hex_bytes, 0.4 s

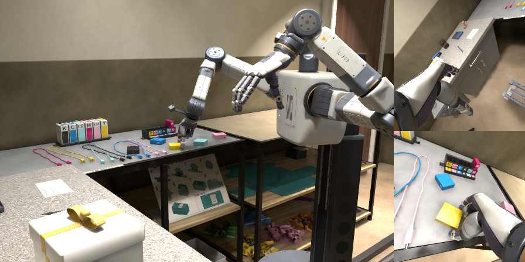R -77 435 1661, -20 98 -3, -19 -1 98, 44, tips 15 6 125, 15 87 125, 6 44 74, -10 40 66, -22 39 60. L 157 143 927, 0 100 0, 98 0 19, 96, tips 15 12 123, 21 -106 124, 4 -106 125, -13 -107 122, -28 -104 102. Base. Camera 458, 0 22 98, 100 0 0

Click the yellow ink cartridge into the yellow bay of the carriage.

7FF7FD8348008008008A0800800800800800800800800800800800800800800800800800800800800800000800800800800800800800800800800800800800800800800800800
